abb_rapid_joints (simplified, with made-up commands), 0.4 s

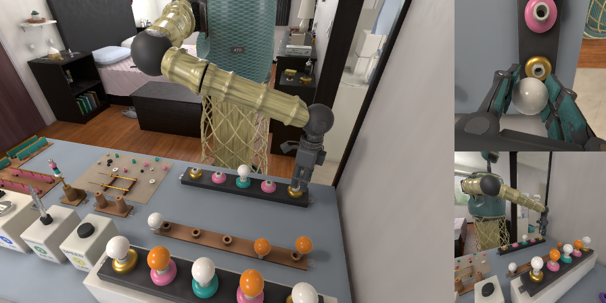R joints 88 7 72 88 89 72 -158, 694 200 107, 0 0 -100, -86 51 0, 41. Torso joints 788. Camera 1251 -50 656, -79 0 -61, 1 100 -1
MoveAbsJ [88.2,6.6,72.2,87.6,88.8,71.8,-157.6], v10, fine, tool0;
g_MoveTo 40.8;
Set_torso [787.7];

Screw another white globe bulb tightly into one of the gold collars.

MoveAbsJ [88.1,5.5,72.1,87.7,88.7,71.8,-158.9], v40, fine, tool0;
g_MoveTo 36.1;
